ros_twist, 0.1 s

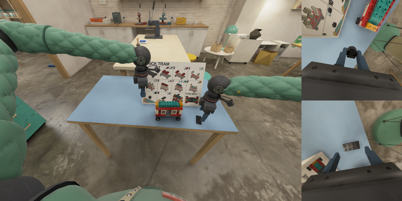R 556 -259 66, 0 0 -100, -98 20 0, 77. L 595 102 165, -1 1 -100, -97 -24 0, 30. Base. Head 6 43. Camera 143 7 541, 72 8 -69, 11 -99 0

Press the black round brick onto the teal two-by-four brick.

right_twist: {linear: {x: 0.000, y: 0.000, z: 0.000}, angular: {x: 0.00, y: 0.00, z: 0.00}}
right_gripper: {position: 0.077}
left_twist: {linear: {x: -0.026, y: -0.254, z: -0.002}, angular: {x: 0.00, y: 0.00, z: -0.25}}
left_gripper: {position: 0.020}
cmd_vel: {linear: {x: 0.000, y: 0.000}, angular: {z: 0.00}}
head: {pan: 0.00, tilt: 0.00}
